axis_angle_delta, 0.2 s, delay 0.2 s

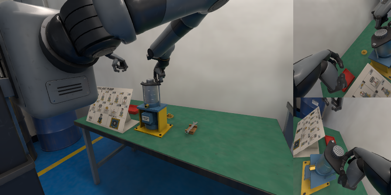R 579 -46 312, 0 -1 -100, 66 75 -1, 1, tips 17 33 107, 25 57 109, 6 45 64, -13 42 57. L 553 255 381, 1 0 -100, -97 26 0, 6, tips 17 -30 108, 25 -62 109, 6 -44 75, -13 -40 67. Base. Camera -95 -498 456, 74 61 -27, 62 -78 -8

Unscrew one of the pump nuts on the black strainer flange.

right position: 0.2 0.0 -0.2; rotation: 0.06 -0.01 1.00 4.8; gripper: 0.3; thumb: 0.0 -0.2 0.0; index: 0.0 0.1 0.0; middle: 0.0 0.0 0.0; ring: 0.0 0.0 0.0
left position: 0.1 0.0 0.0; gripper: 0.6; thumb: 0.0 0.0 0.0; index: 0.0 -0.1 0.0; middle: 0.0 0.1 0.0
base: 0.0 0.0 0.0
